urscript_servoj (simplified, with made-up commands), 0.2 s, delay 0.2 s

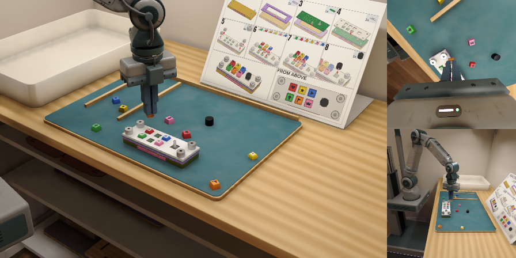R joints 2 15 -24 111 8 56 75, 460 -171 863, 0 0 -100, 96 -27 0, 3. Torso joints 345. Camera -167 -991 1428, 58 63 -52, 73 -68 0
servoj([0.0395, 0.2622, -0.4274, 1.9352, 0.1340, 0.9758, 1.3120])
rq_move(248)
set_torso([0.345])

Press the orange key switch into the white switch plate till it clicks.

servoj([0.1902, 0.2452, -0.3988, 1.9802, 0.1184, 0.9432, 0.7731])
rq_move(255)
